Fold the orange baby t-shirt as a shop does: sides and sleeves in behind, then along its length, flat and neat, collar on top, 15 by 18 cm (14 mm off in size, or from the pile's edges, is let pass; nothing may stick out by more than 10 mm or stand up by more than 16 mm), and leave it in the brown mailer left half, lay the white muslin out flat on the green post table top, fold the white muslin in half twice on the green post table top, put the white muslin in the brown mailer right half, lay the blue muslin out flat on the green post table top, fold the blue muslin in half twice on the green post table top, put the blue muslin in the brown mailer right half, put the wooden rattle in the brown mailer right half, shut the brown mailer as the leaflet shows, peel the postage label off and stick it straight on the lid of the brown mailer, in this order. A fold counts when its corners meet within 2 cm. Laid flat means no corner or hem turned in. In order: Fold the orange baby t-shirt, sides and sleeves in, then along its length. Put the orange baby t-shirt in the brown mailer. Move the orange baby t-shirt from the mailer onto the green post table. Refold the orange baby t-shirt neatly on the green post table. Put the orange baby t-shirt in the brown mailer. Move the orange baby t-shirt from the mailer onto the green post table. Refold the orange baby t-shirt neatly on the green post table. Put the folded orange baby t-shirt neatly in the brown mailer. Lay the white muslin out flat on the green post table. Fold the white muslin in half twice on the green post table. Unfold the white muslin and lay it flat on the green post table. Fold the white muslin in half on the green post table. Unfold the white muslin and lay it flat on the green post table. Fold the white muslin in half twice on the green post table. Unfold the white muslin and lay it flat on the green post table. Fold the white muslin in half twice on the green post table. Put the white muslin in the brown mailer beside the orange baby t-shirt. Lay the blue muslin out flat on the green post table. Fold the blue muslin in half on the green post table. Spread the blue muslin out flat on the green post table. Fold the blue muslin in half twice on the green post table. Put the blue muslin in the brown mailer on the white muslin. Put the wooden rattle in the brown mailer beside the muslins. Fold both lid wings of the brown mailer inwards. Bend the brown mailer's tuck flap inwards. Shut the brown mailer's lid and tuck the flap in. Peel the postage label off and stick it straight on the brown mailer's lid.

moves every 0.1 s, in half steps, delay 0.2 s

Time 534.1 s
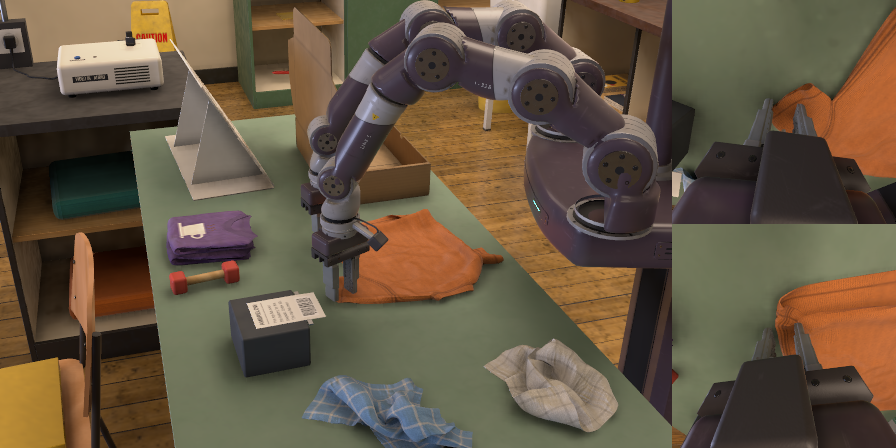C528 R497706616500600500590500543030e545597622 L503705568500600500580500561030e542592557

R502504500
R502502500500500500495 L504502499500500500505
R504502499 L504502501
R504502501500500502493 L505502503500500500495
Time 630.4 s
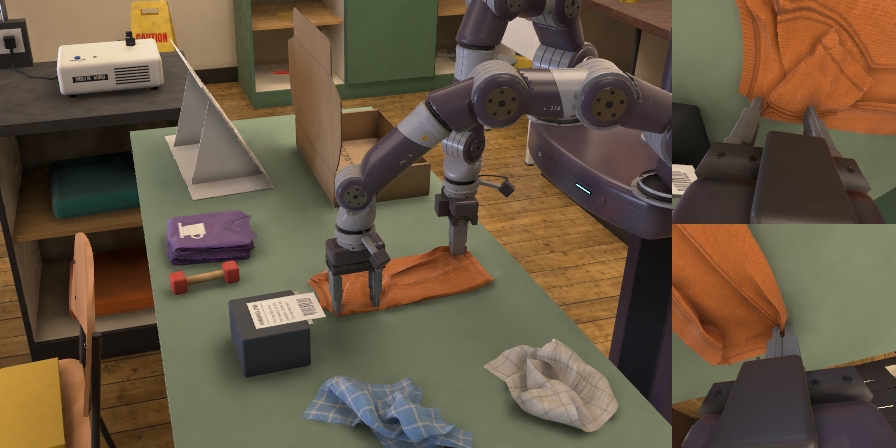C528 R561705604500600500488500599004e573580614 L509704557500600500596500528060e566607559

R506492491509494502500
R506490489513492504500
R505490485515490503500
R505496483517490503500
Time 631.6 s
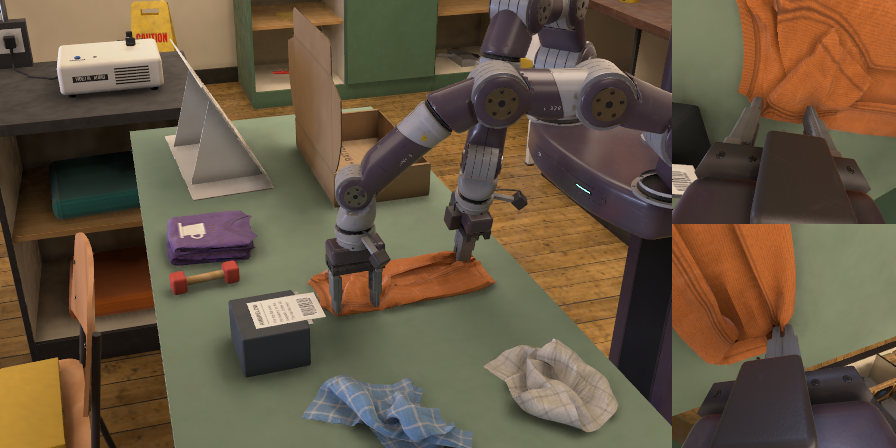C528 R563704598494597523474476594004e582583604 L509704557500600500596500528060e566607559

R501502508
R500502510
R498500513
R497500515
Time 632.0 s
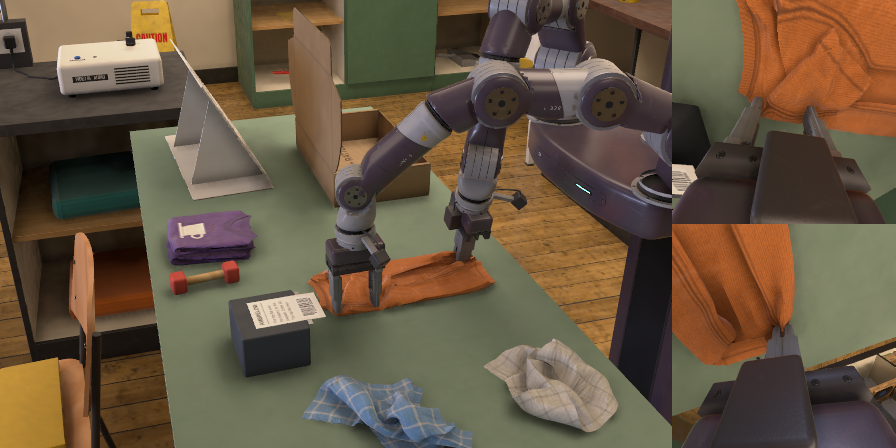C528 R563704599494597523474476594004e581583605 L509704557500600500596500528060e566607559

R497502517
R499502516502500502500
R499502514
R498502513
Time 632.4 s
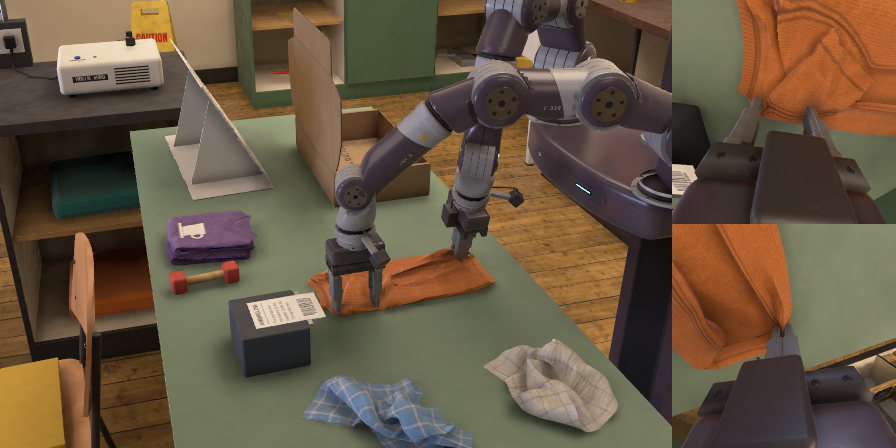C528 R562704602493597524474476594004e581583606 L509704557500600500596500528060e566607559

R498502511502498500500
hold
R502500502502500500500
hold
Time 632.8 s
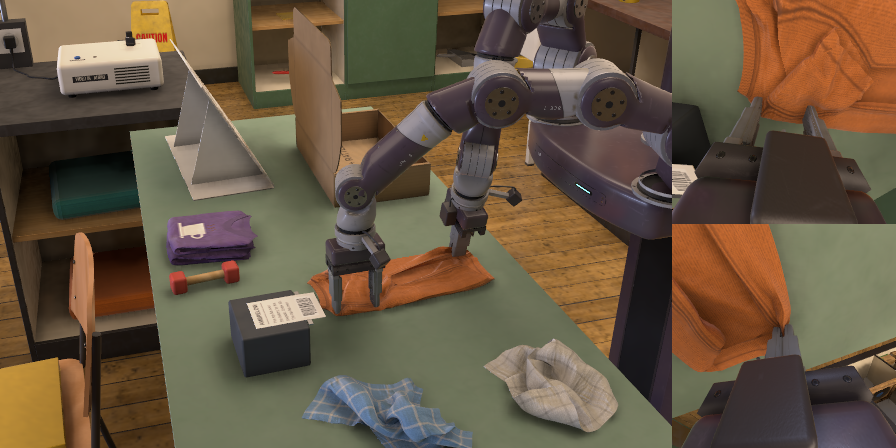C528 R561705604493597524474475593004e580583607 L509704557500600500596500528060e566607559

hold
hold
R504498497493500497517
R503494493485500497521
R502490489481500495500
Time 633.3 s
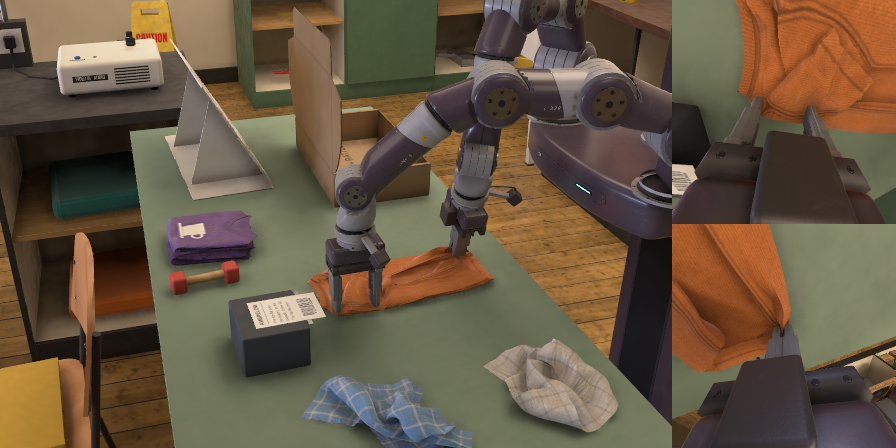C528 R562705604493597524474475593004e580583607 L509704557500600500596500528060e566607559

R504486489480500494500
R506490487480500494500
R506496487483500495500
R505500485487500496500
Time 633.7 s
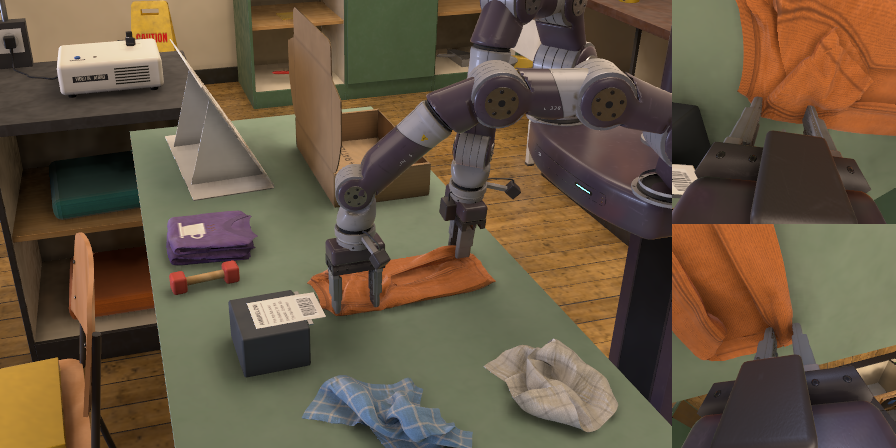C528 R562702602497599510473489596025e578579611 L509704557500600500596500528060e566607559

R505504485489500496500
R506510487e485506487 Le500506500
R504512491498500500500
R503512493
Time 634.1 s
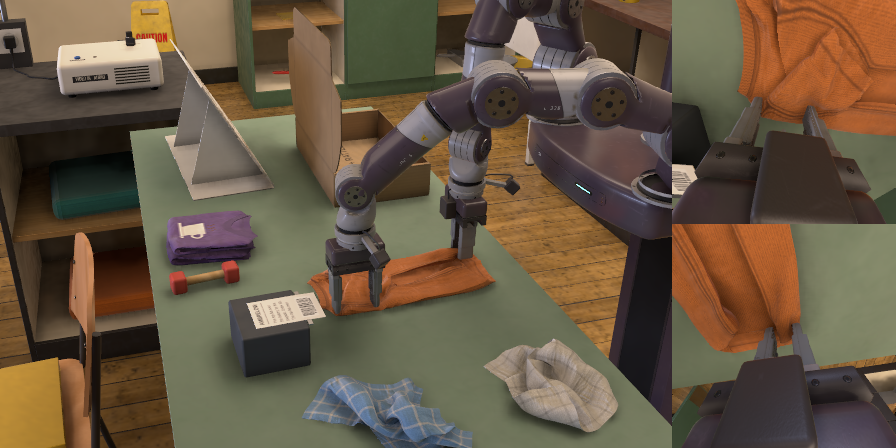C528 R563703599500600501473499596025e575579610 L509704557500600500596500528060e566607559

R502512498
hold
hold
hold
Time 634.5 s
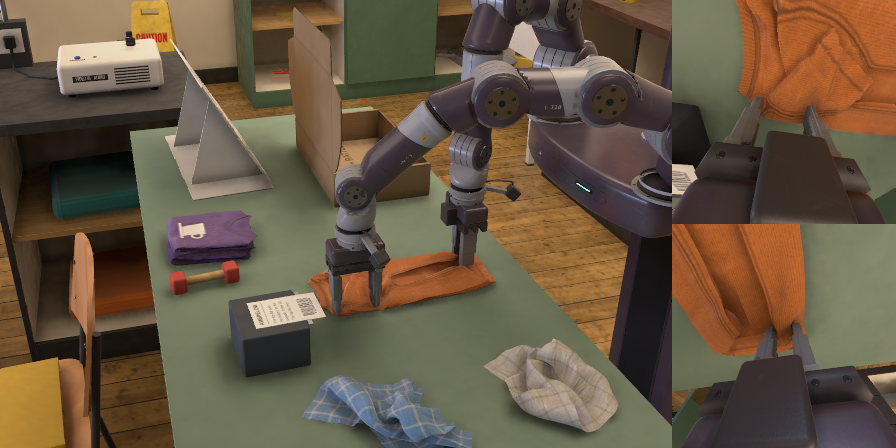C528 R563705597500600501473499596025e575580608 L509704557500600500596500528060e566607559

R502490502500500500503
R503476504500500500505
R501466504500496498500
R497462505500490498507
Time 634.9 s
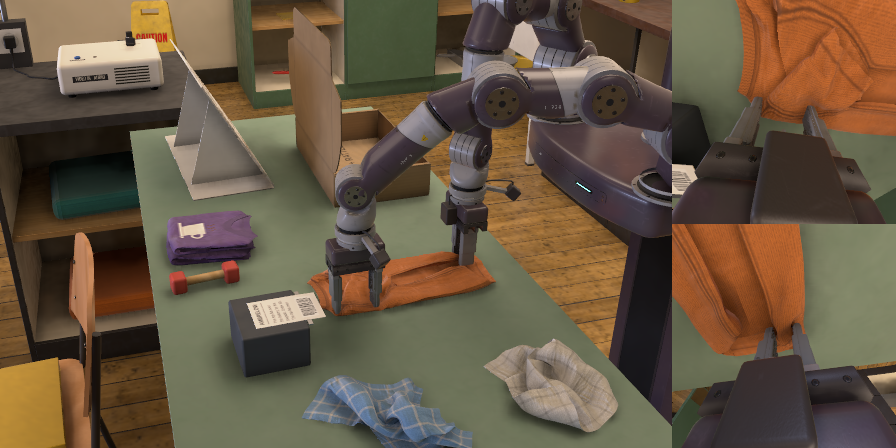C528 R563704598499600501473499596025e576578610 L509704557500600500596500528060e566607559

R489464506500482500500
R483468505500474500500
R480472504500474500500
R480476504500476500500
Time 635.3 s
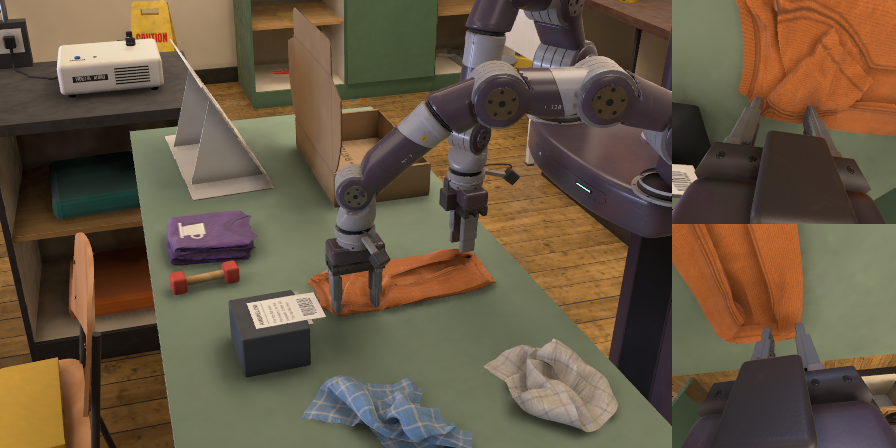C528 R561696599500600500463500593032e577572614 L509704557500600500596500528060e566607559

R484482503500480500500
R488486502500486500503
R494492501
hold
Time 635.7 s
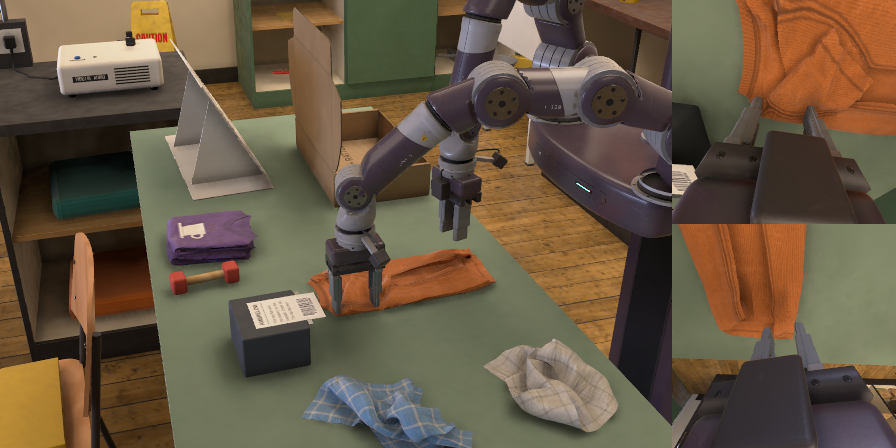C528 R557691599500600500448500585032e577569617 L509704557500600500596500528060e566607559

hold
hold
hold
R492498500500492500500 L502502500500500500497
R481498497500484500500 L502500500
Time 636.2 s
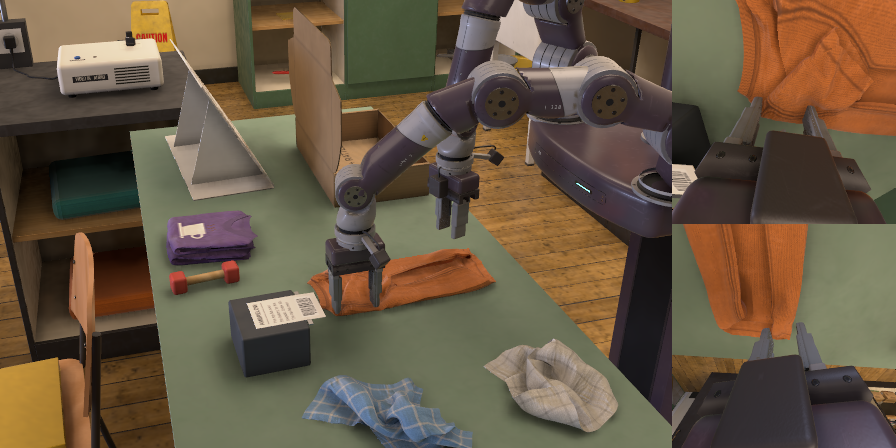C528 R557691600500600500446500584035e577569617 L509704557500600500596500528060e566607559

R473498495500480500500 L504498499
R464496493500476500500 L504494499498500500497
R460496493500470500500 L502492500
R456496494500466500497 L502490500
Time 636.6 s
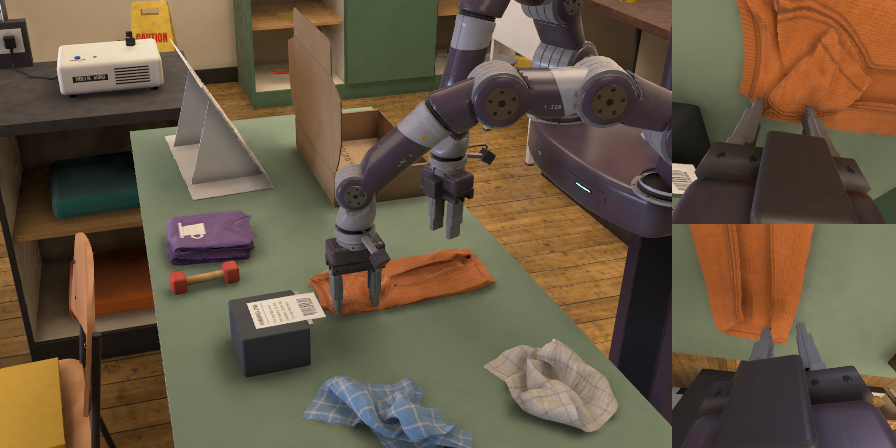C528 R552691599500600500436500577035e575571617 L510704557500600500596500528054e566606559

R454496492500466502500 L502488500
R454496492500466502500 L502488500500500500497
R453496490498466500500 L504488497
R453496490498466500500 L504488497
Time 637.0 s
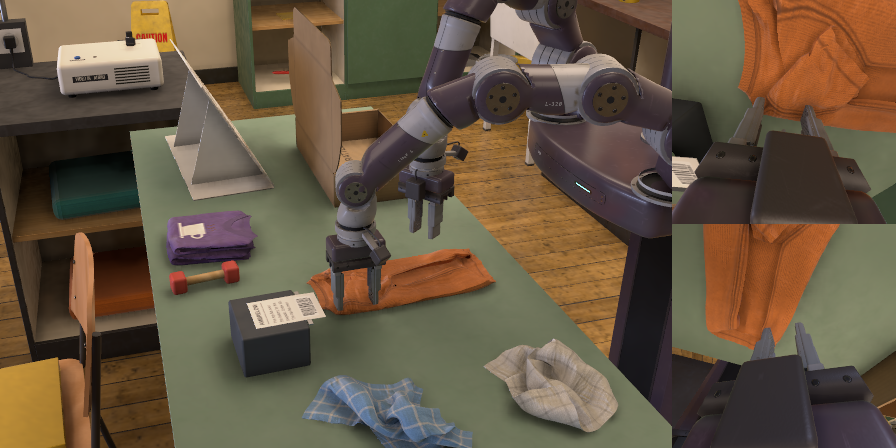C528 R541690597500600500419500558032e570573618 L510702557500600499596500528051e566605559

R452498493500466502500 L504490499
R451498491500466502500 L504490499500500500494
R451500489500466502500 L504488497
R449504489500466502500 L503488495500500500495
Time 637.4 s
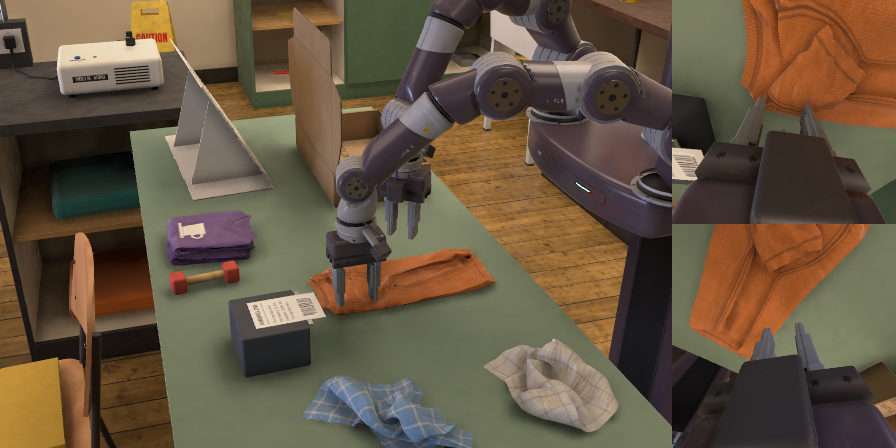C528 R530690595500600500406500534032e565577618 L510700556500600499596500528045e567603558

R447508488498466500500 L503490495
R446510486498466500500 L505490495500500498496
R446512484500466502500 L505488495
R446512486500468502500 L505488495500500500496
